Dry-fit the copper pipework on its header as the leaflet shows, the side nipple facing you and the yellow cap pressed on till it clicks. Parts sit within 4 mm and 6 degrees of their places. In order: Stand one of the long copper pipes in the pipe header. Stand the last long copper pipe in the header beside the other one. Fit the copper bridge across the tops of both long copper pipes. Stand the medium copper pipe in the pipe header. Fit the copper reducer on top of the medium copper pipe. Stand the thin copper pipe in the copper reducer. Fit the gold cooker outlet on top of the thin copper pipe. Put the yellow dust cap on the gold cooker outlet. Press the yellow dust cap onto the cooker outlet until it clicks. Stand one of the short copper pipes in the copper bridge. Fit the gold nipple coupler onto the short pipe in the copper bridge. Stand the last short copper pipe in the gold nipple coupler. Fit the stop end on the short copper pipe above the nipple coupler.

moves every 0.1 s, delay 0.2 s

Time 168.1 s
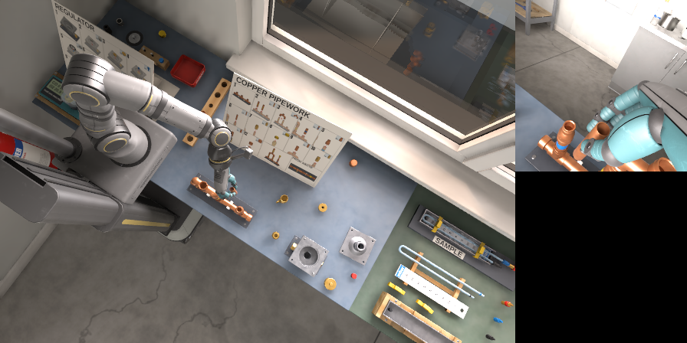C579 R488736279535592484456501410008t513528605i518549605m503550605e418646327

R507504481
R504502491500502500500
Rt500504499
hold
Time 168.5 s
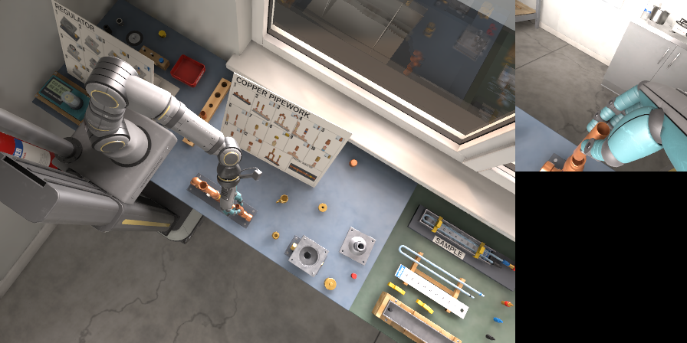C579 R491738268534592481449501414008t513528605i518549605m503550605e428650328

hold
Ri500498500
hold
R499499501
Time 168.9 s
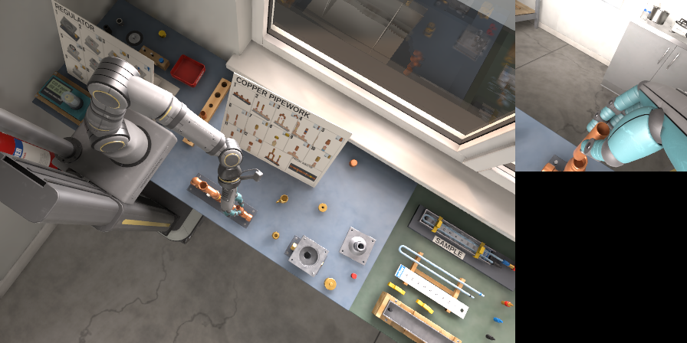C579 R491739268534592481449501414008t513528605i518549605m503550605e429651328

hold
hold
R500500501
hold
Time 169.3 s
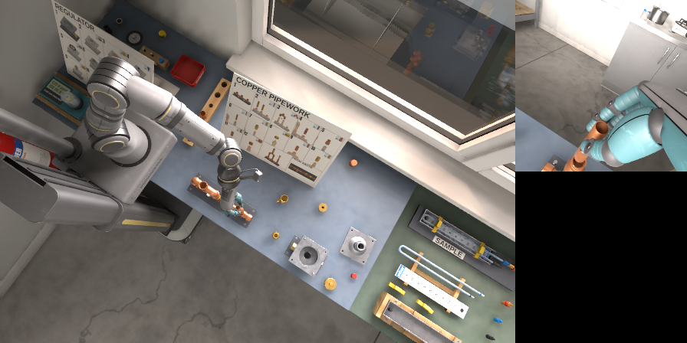C579 R491738268534592481449501414009t513528605i518549606m503550605e429651328

hold
R501500501500500502500
R501502501500500504500t501505499i499497499
R502504501500500505500
R501506501500500504500
R501506501m500498500
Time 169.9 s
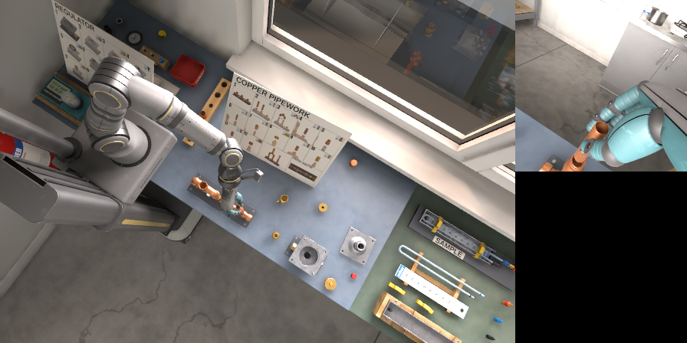C579 R491739268530593481449499414008t513528605i518549606m503550605e430651328

R500506501
R500507501
R500507501
R500507501
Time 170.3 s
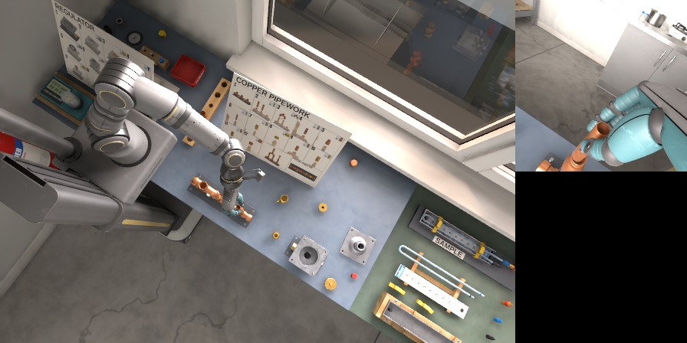C579 R491741268529594481449498414008t514528605i518549606m503550606e432652328

R500507501t499504499
R501507500
R500507500
R500506500
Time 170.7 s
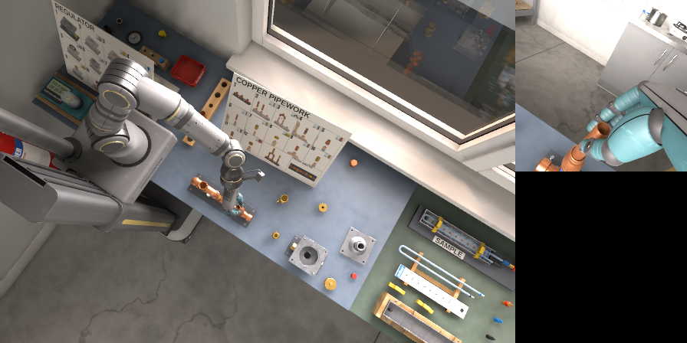C579 R491744268529594481449498414008t513528605i518549606m503550606e433653329

hold
hold
R501500501
hold
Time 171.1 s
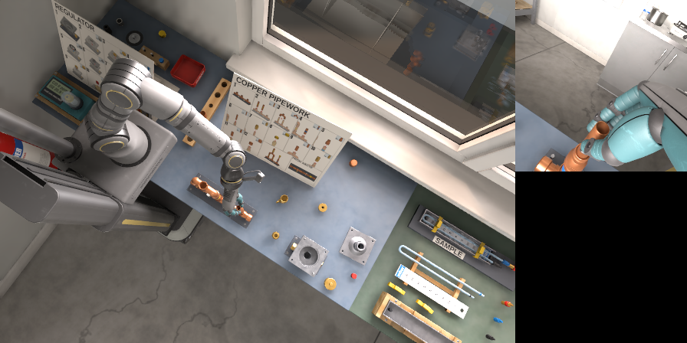C579 R491745268529594481449498414008t513528605i518549606m503550606e434654329

hold
Rt500502499i500499499m500499499
Rt500501500i500499500m500499500
Rt500499500i500501500m500501500
Rt500498500i500502500m500502500
Rt500498500i500503500m500503500
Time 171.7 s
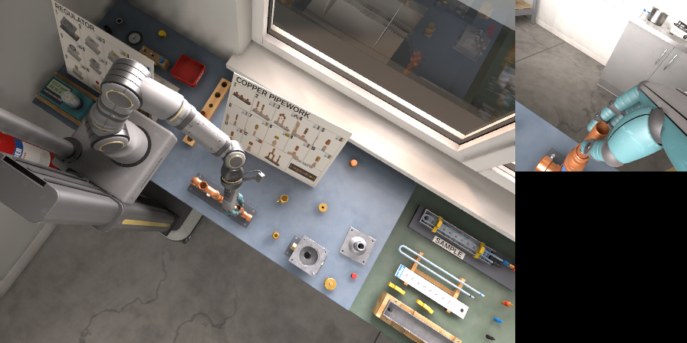C579 R491745268529594481449498414009t513527605i518549606m503550606e434654329

Rt500497500i500503500m500504500
Rt500494500i500507500m500507500
Rt500496500
hold
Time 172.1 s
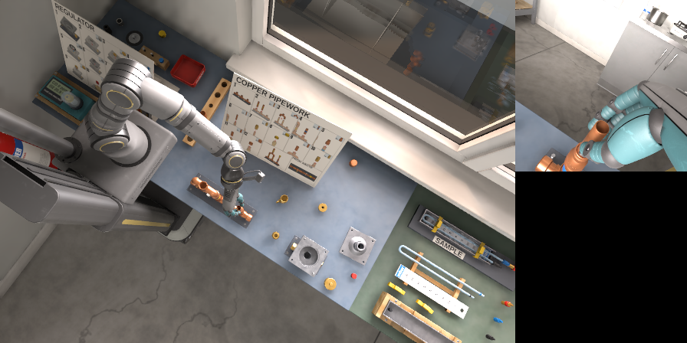C579 R491745268529594481449498414015t513525605i518552606m503553606e434654329

Ri500501500m500501500
hold
hold
R500496501t500496500i500504500m500504500
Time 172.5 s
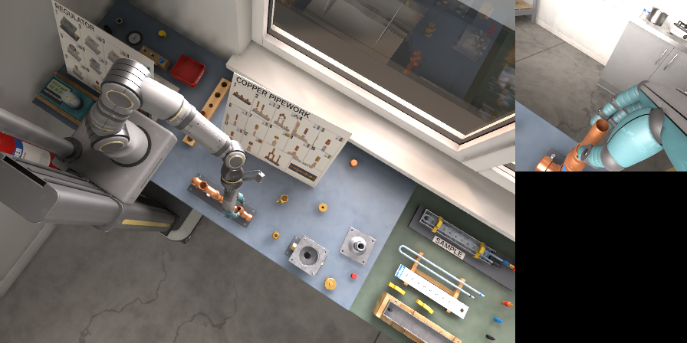C579 R491745268529594481449498414024t513521605i518558606m503558606e434654329

R499490501t500490500i500510500m500509500
R503485498499500499500
R511484492498499497500
R525489483497498495500e511506500
R539496475497497493500e524516498
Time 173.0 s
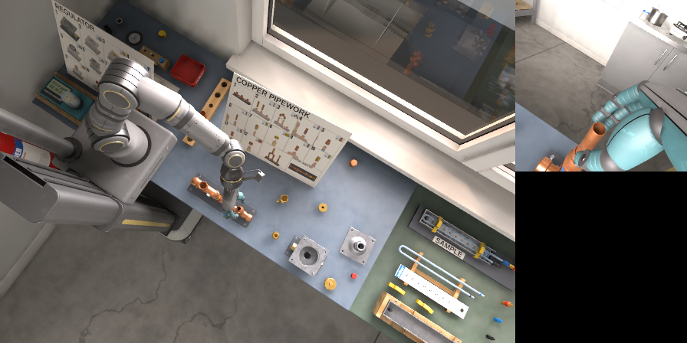C579 R491743268529594481449498414039t513514605i518566606m503565606e433653329

R549509473497496493500
R552525474498497494500e542534486
R549541479499499496500e544541480
R543553484500502498500e543547475
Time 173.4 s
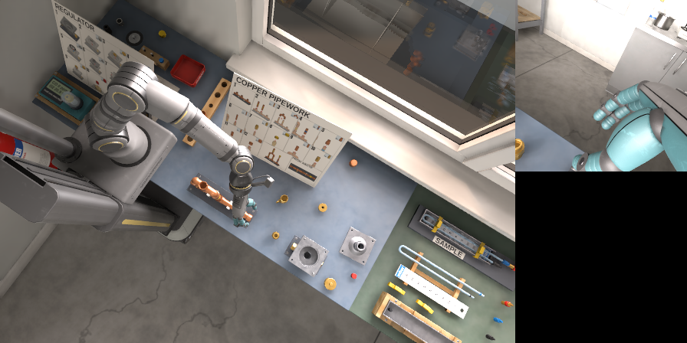C579 R502741261535591479451499413043t513511605i518568606m503567606e439657328

R534560487501503499500e537549473
R525562487501503499500e531550476
R517556487
R511544489
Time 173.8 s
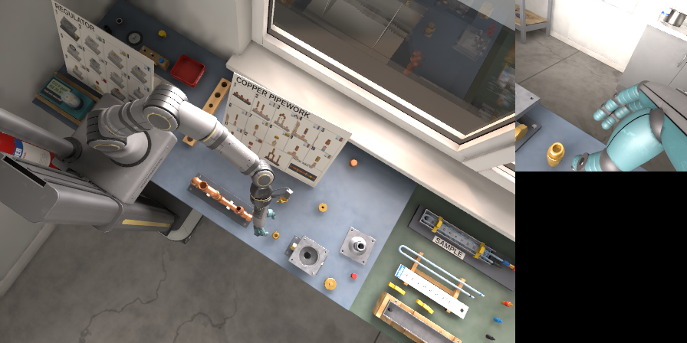C579 R518758254537590478450499413043t513511605i518568606m503567606e455675318

R506529493
R503516497500500500500
hold
hold
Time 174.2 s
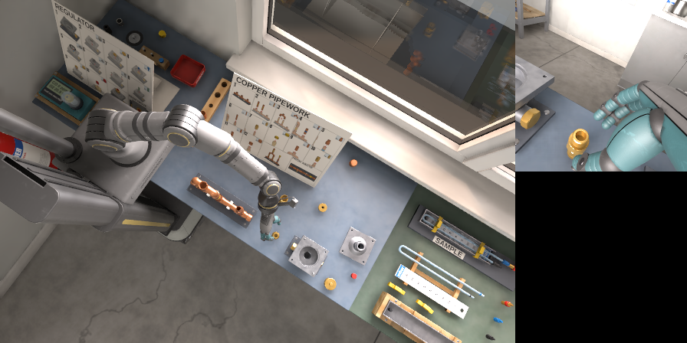C579 R521771251538590477449500414043t513511605i518568606m503567606e459684315

R500500500
hold
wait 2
R500505498
R501511495
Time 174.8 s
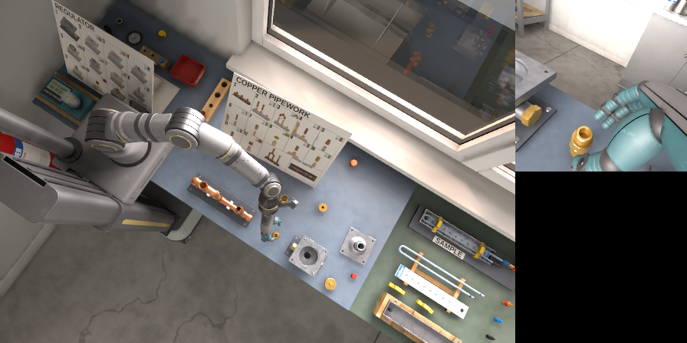C579 R522773250538590478449500414043t513511605i518568606m503567606e460686315

R502517492
R503520492t500503500i500497500m500497500
R503520493t500506499m500498499
R503517495t500508499i500496499m500497499
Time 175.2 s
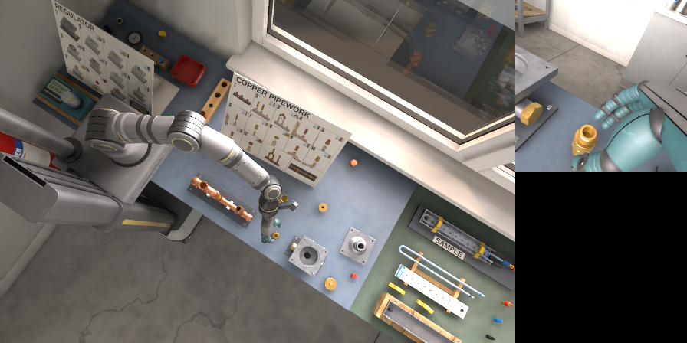C579 R522777248537590478449500414043t513511605i518568606m503567606e461688313

R502511498t500501500i500498500m500499500
hold
hold
Rt500502500i500497500m500497500
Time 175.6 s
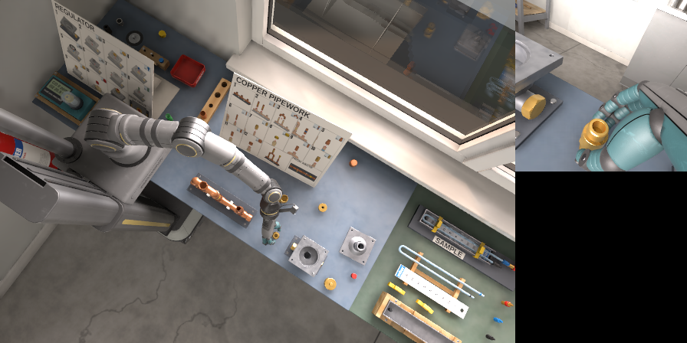C579 R523782247537590478449500414034t513517604i518564605m503564605e462694311

Rt500508500i500494500m500491500
Rt500510500i500494500m500489500
Rt500505500i500494500m500494500
Ri500494500m500499500
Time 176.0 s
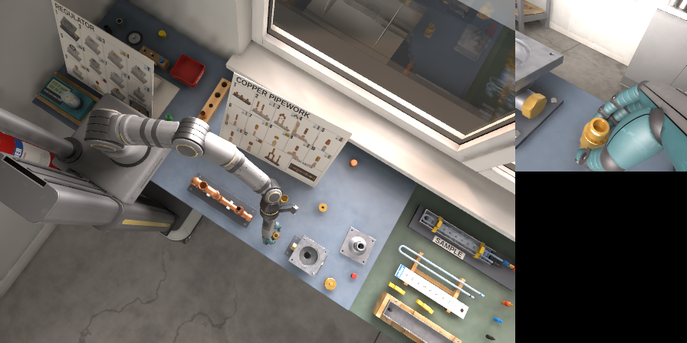C579 R523783247538590478449500414027t513520605i518560606m503559606e462694311

Rt500504499i500497499m500498499
Rt500505499
hold
hold
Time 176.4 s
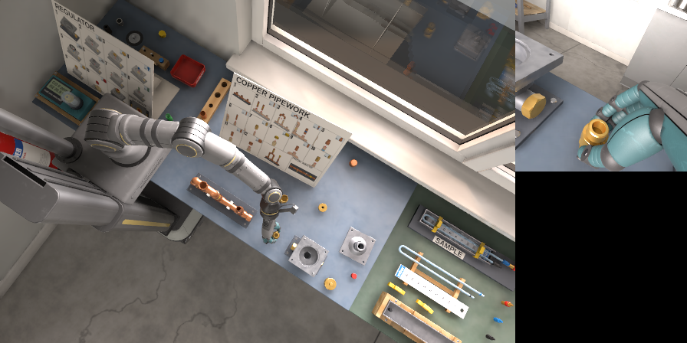C579 R523782247538590478449500414022t513522605i518557606m503556606e462694311

R500491500
R499480500500499500500
R497464501500497500500
R494452503500495500500
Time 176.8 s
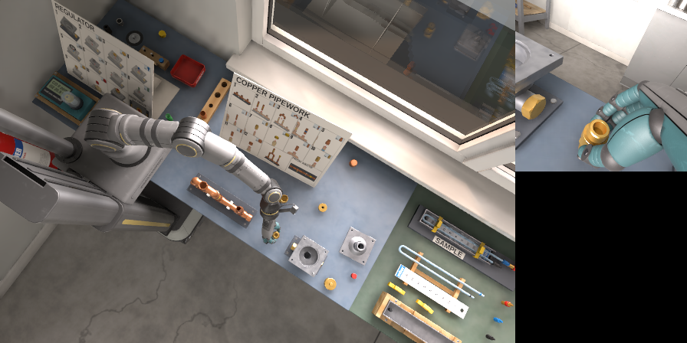C579 R523781247538590478449500414022t513522605i518557605m503556606e462694311

R488444507500493501500
R482440509500492501500
R476440512500491501500t501507498i500496499m501497499
R471441514500490501500
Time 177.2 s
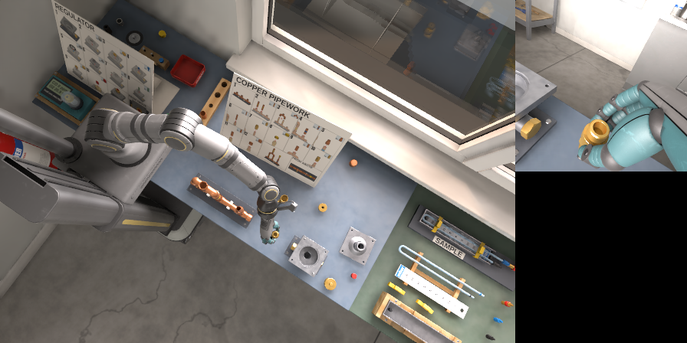C579 R521766248539590480454500411022t513522605i518557605m503556606e458682313

R467443516500489501500
R464446518500489501500
R460449519500488500500
R457454521500488500500
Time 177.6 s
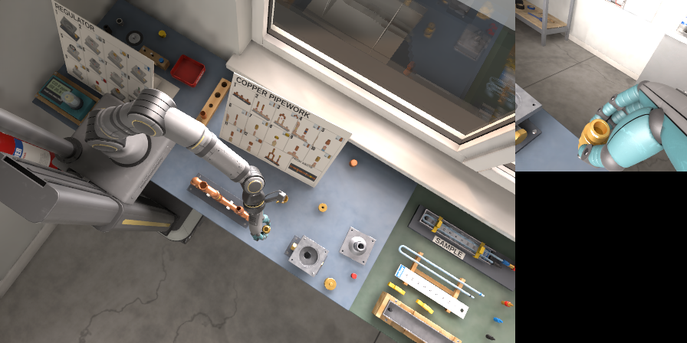C579 R511747252540590484464500407021t513522604i518557605m504556606e446663316

R456463524500487499500
R457473525500487500500
R464485523500489500500
R474494518500491500500
